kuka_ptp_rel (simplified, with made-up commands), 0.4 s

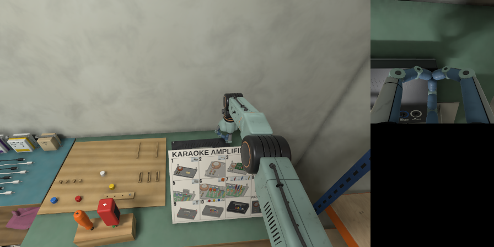R joints 1 72 29 -2 68 114, 720 -17 74, 8 -3 -100, -41 -91 0, 3, tips 0 -10 132, 9 5 132, -9 5 132. Torso joints 301. Base. Camera 55 209 762, 75 -1 -66, -2 -100 0

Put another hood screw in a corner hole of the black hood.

PTP_REL {A1 0.00, A2 0.01, A3 0.03, A4 0.00, A5 -0.05, A6 0.00}
GRIP(14.6)
SET_thumb({thumb_x 0.0, thumb_y -7.1, thumb_z 0.8})
SET_index({index_x 5.8, index_y 3.8, index_z 0.7})
SET_middle({middle_x -6.5, middle_y 5.1, middle_z 1.1})
